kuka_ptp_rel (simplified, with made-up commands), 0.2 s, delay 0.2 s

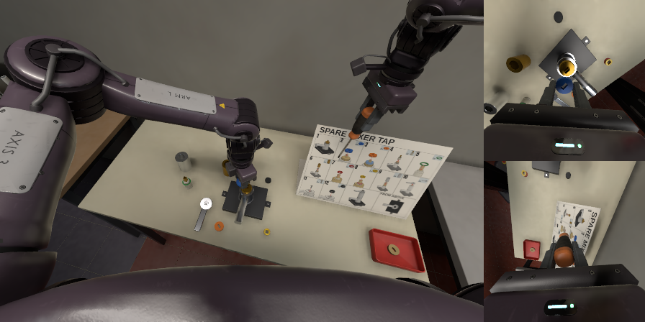R joints 144 42 -145 97 -73 35 -141, 500 -319 384, 0 0 -100, 100 2 0, 29. L joints 100 8 -118 94 -63 8 -69, 442 4 167, 0 0 -100, -90 -43 0, 33. Torso joints 855. Base. Head 0 55. Camera 129 4 735, 57 0 -82, 0 -100 0

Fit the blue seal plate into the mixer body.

R: PTP_REL {A1 0.03, A2 -0.05, A3 0.08, A4 0.10, A5 -0.03, A6 -0.01, A7 0.14}
R: GRIP(0.0)
L: PTP_REL {A1 0.03, A2 0.16, A3 -0.01, A4 0.16, A5 0.04, A6 -0.06, A7 -0.01}
L: GRIP(0.0)
SET_base({forward 0.1, left -0.4, turn_left -0.03})
